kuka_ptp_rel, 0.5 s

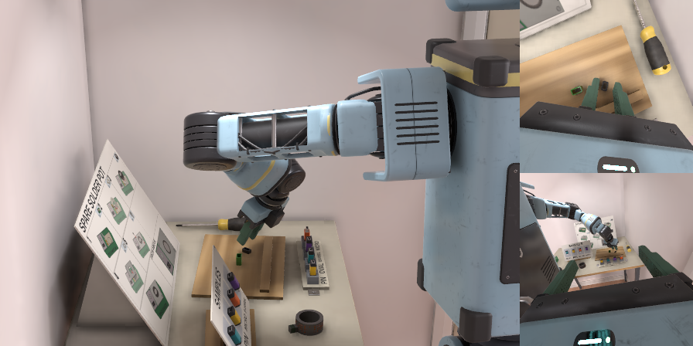R joints 8 14 13 143 -84 85 -37, 278 -126 351, 20 97 -10, 98 -19 7, 110. L joints 75 64 -103 106 39 -66 -76, 429 429 50, 34 32 -89, 68 -73 -1, 26. Torso joints 519. Base. Camera -1276 701 955, 90 -16 -40, -17 -99 1

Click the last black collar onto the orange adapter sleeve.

L: PTP_REL {A1 -1.79, A2 -1.00, A3 -0.30, A4 -1.84, A5 -1.93, A6 1.82, A7 1.34}
